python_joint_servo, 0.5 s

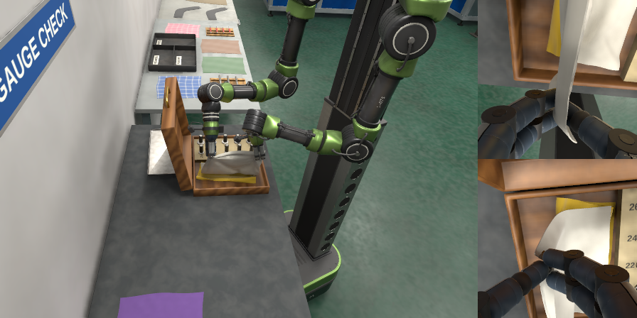R joints -5 -3 106 36 -84 118, 466 -124 164, 0 0 -100, -36 -93 0, 0, tips 0 -16 143, 12 -4 144, -12 -4 145. L joints -38 -4 103 43 -96 118, 288 -47 149, -23 8 -97, -36 -93 1, 0, tips 0 7 146, 12 -2 147, -12 -3 148. Torso joints 841. Base. Camera 888 771 1015, -39 -64 -66, -88 47 7
right.servo_j([-0.084, -0.050, 1.850, 0.624, -1.475, 2.064])
right.gripper.move(0.000)
right.move_thumb(0.000, -0.016, 0.143)
right.move_index(0.012, -0.004, 0.144)
right.move_middle(-0.012, -0.004, 0.145)
left.servo_j([-0.659, -0.064, 1.801, 0.749, -1.684, 2.057])
left.gripper.move(0.000)
left.move_thumb(0.000, 0.007, 0.146)
left.move_index(0.012, -0.002, 0.147)
left.move_middle(-0.012, -0.003, 0.148)
torso.move(0.841)
base.move(0.000, 0.000, 0.000)

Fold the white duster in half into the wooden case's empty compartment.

right.servo_j([-0.116, -0.040, 1.764, 0.620, -1.392, 2.045])
right.move_thumb(0.000, -0.001, 0.137)
right.move_index(0.012, -0.014, 0.138)
right.move_middle(-0.012, -0.016, 0.138)
left.servo_j([-0.627, -0.071, 1.734, 0.745, -1.650, 1.982])
left.move_thumb(0.000, -0.015, 0.133)
left.move_index(0.012, 0.016, 0.137)
left.move_middle(-0.012, 0.016, 0.137)
